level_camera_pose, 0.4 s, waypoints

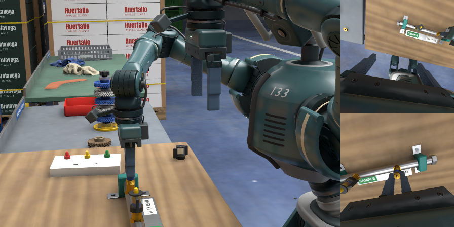R -100 411 1075, 0 100 0, -17 0 99, 17. L 60 184 848, 0 100 0, -18 0 98, 110. Base. Camera 512, 0 25 97, 100 1 0
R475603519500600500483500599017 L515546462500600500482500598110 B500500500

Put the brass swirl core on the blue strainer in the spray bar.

R475603519500600500483500599032
